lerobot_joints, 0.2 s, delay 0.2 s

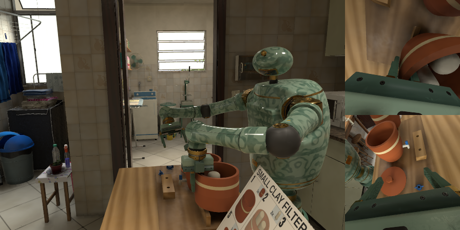R joints 72 43 -62 78 -94 100 -97, 525 -172 161, -19 73 -66, 98 13 -14, 110. L joints 91 51 -90 105 -130 104 -67, 485 255 115, 1 2 -100, -100 -3 -1, 19. Torso joints 300. Base. Camera 635 1065 540, -8 -98 -18, -100 8 -2
{"right_j1.pos": 72.5, "right_j2.pos": 43.4, "right_j3.pos": -61.5, "right_j4.pos": 77.7, "right_j5.pos": -94.0, "right_j6.pos": 100.0, "right_j7.pos": -97.0, "right_grip.pos": 100, "left_j1.pos": 90.8, "left_j2.pos": 51.2, "left_j3.pos": -89.8, "left_j4.pos": 104.8, "left_j5.pos": -129.9, "left_j6.pos": 104.0, "left_j7.pos": -66.8, "left_grip.pos": 17, "t1.pos": 300.5, "forward.pos": 0.0, "left.pos": 0.0, "turn_left.pos": 0.0}

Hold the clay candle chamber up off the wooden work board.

{"right_j1.pos": 72.4, "right_j2.pos": 43.4, "right_j3.pos": -61.5, "right_j4.pos": 77.8, "right_j5.pos": -94.0, "right_j6.pos": 100.0, "right_j7.pos": -97.0, "right_grip.pos": 100, "left_j1.pos": 90.9, "left_j2.pos": 51.1, "left_j3.pos": -89.8, "left_j4.pos": 104.8, "left_j5.pos": -129.9, "left_j6.pos": 104.0, "left_j7.pos": -66.9, "left_grip.pos": 0, "t1.pos": 300.5, "forward.pos": 0.0, "left.pos": 0.0, "turn_left.pos": 0.0}
